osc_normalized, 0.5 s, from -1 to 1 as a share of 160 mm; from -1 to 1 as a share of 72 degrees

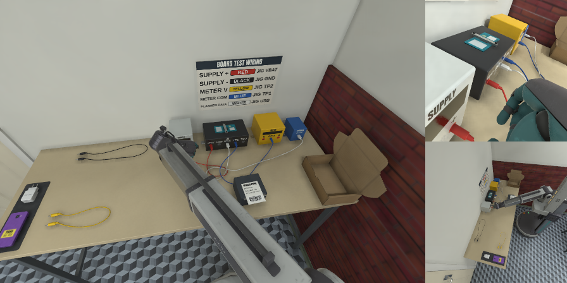R 703 297 81, 32 7 -94, 21 -98 0, 6, tips 17 30 104, 18 66 105, 6 36 87, -8 32 78, -18 32 70. Base. Head 0 46. Camera 34 172 849, 69 0 -72, 0 -100 0

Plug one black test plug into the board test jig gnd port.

[-0.037, -0.008, 0.023, -0.004, -0.007, 0.000, 0.86, 0.000, 0.000, 0.000, 0.000, 0.000, 0.000, 0.000, 0.000, 0.000, 0.000, 0.000, 0.000, 0.000, 0.000, 0.000, 0.000, 0.004, 0.000, 0.000, 0.000]
